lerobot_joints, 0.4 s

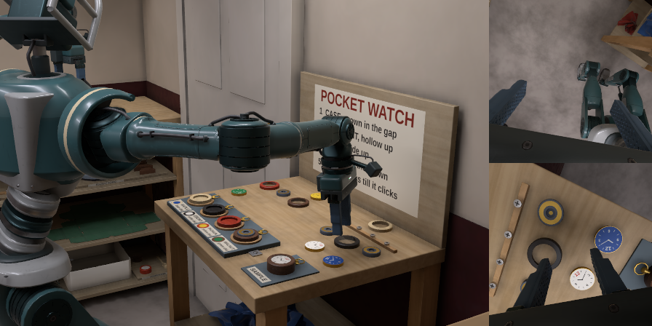R joints 112 79 -118 90 -92 83 -99, 429 -517 64, 3 -10 -99, -94 -33 1, 51. L joints 13 115 23 125 -48 102 -138, 264 322 290, 0 0 -100, 0 -100 0, 110. Torso joints 369. Base. Camera -551 -1231 564, 67 69 -29, 72 -70 -1
{"right_j1.pos": 112.1, "right_j2.pos": 78.6, "right_j3.pos": -118.4, "right_j4.pos": 90.1, "right_j5.pos": -91.6, "right_j6.pos": 82.7, "right_j7.pos": -98.6, "right_grip.pos": 47, "left_j1.pos": 12.7, "left_j2.pos": 115.3, "left_j3.pos": 22.6, "left_j4.pos": 125.2, "left_j5.pos": -48.2, "left_j6.pos": 101.6, "left_j7.pos": -138.0, "left_grip.pos": 100, "t1.pos": 368.8, "forward.pos": 0.0, "left.pos": 0.0, "turn_left.pos": 0.0}

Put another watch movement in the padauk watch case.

{"right_j1.pos": 107.7, "right_j2.pos": 68.9, "right_j3.pos": -121.4, "right_j4.pos": 64.3, "right_j5.pos": -77.8, "right_j6.pos": 79.4, "right_j7.pos": -124.6, "right_grip.pos": 47, "left_j1.pos": 12.7, "left_j2.pos": 115.4, "left_j3.pos": 22.7, "left_j4.pos": 125.0, "left_j5.pos": -48.1, "left_j6.pos": 101.7, "left_j7.pos": -138.1, "left_grip.pos": 100, "t1.pos": 367.2, "forward.pos": 0.0, "left.pos": 0.0, "turn_left.pos": 0.0}
